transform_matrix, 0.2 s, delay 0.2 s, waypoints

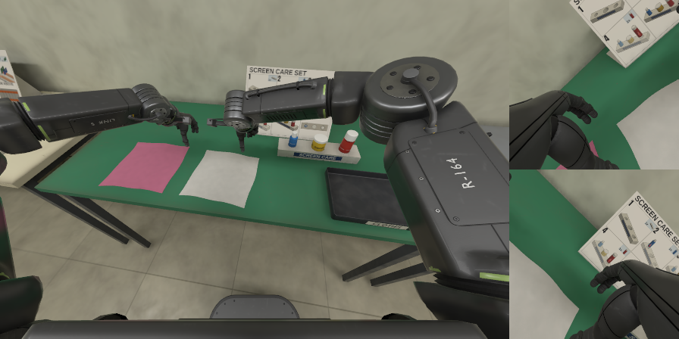R 598 35 151, 1 -1 -100, 99 -14 1, 64, tips 12 1 105, 20 78 105, 5 78 106, -8 33 55, -18 33 50. L 625 230 152, 1 0 -100, -99 14 -1, 63, tips 13 -2 105, 20 -77 105, 5 -77 105, -9 -34 56, -18 -33 50. Base. Head 0 49. Camera 133 1 534, 66 0 -75, 0 -100 0
right matrix: 0.141 0.990 0.006 0.598 0.990 -0.141 -0.007 0.035 -0.006 0.007 -1.000 0.151; gripper: 0.064; thumb: 0.012 0.001 0.105; index: 0.020 0.078 0.105; middle: 0.005 0.078 0.106; ring: -0.008 0.033 0.055; little: -0.018 0.033 0.050
left matrix: -0.137 -0.990 0.009 0.625 -0.991 0.137 -0.004 0.230 0.002 -0.009 -1.000 0.152; gripper: 0.063; thumb: 0.013 -0.002 0.105; index: 0.020 -0.077 0.105; middle: 0.005 -0.077 0.105; ring: -0.009 -0.034 0.056; little: -0.018 -0.033 0.050
base: 0.000 0.000 0.000
head: 0.000 0.849

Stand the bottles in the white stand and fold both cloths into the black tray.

right matrix: 0.139 0.990 0.007 0.598 0.990 -0.139 -0.004 0.033 -0.003 0.007 -1.000 0.152; gripper: 0.065; ring: -0.008 0.034 0.055; little: -0.018 0.032 0.050
left matrix: -0.133 -0.991 0.006 0.625 -0.991 0.133 -0.002 0.227 0.001 -0.006 -1.000 0.152; thumb: 0.013 -0.001 0.105; ring: -0.009 -0.034 0.054; little: -0.017 -0.033 0.050
base: 0.003 0.045 0.000
